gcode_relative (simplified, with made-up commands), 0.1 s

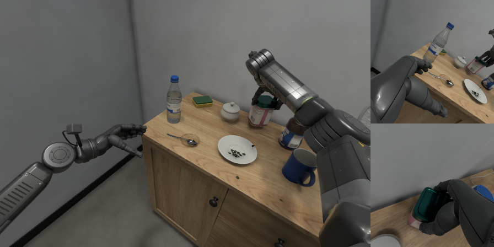R 528 -659 123, 19 -8 -98, -40 -92 0, 72, tips 16 6 125, 21 94 125, 4 91 125, -13 90 122, -27 91 109. L 556 -129 90, -35 -87 -35, -91 40 -6, 96, tips 15 10 124, 21 -103 125, 4 -103 125, -13 -104 122, -28 -102 103. Camera 140 -45 501, 67 -40 -63, -47 -88 6

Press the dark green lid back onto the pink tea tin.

T1 G91 G1 X-0.1 Y0.4 Z-1.6 A0.0 B0.0 C0.2 S57.0
